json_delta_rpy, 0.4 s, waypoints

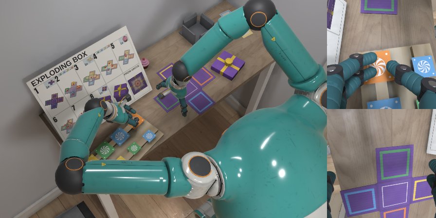R 443 56 870, 20 1 -98, 97 10 20, 126, tips 0 -75 146, 12 73 147, -12 73 147. L 471 217 852, 5 -57 -82, -100 -8 0, 12, tips 0 15 145, 12 -14 147, -12 -14 147. Base. Camera -162 503 2021, 43 -29 -85, -56 -83 0

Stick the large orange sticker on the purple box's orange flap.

{"right": {"position": {"x": 4.3, "y": 9.7, "z": -1.6}, "rotation": {"roll": -0.1, "pitch": -1.3, "yaw": 0.0}, "grip": 0.80, "thumb": {"thumb_x": 0.0, "thumb_y": 15.2, "thumb_z": -0.3}, "index": {"index_x": 0.0, "index_y": -17.2, "index_z": -0.5}, "middle": {"middle_x": 0.0, "middle_y": -17.2, "middle_z": -0.5}}, "left": {"position": {"x": -7.2, "y": 15.9, "z": -2.3}, "grip": 0.00, "thumb": {"thumb_x": 0.0, "thumb_y": -7.4, "thumb_z": 0.0}, "index": {"index_x": 0.0, "index_y": 8.9, "index_z": 0.1}, "middle": {"middle_x": 0.0, "middle_y": 8.0, "middle_z": 0.1}}, "base": {"forward": -0.1, "left": 0.0, "turn_left": 0.0}}
